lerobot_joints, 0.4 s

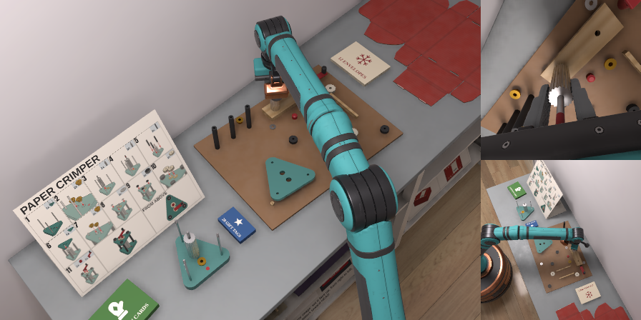R joints 2 27 70 0 83 -165, 921 -31 102, 0 0 -100, -30 -95 0, 29. Camera -152 376 1403, 55 -14 -82, -34 -94 -7
{"j1.pos": 2.1, "j2.pos": 26.6, "j3.pos": 70.2, "j4.pos": 0.1, "j5.pos": 83.0, "j6.pos": -164.7, "grip.pos": 26}

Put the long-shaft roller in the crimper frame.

{"j1.pos": 2.0, "j2.pos": 26.5, "j3.pos": 68.7, "j4.pos": 0.0, "j5.pos": 84.6, "j6.pos": -164.7, "grip.pos": 17}
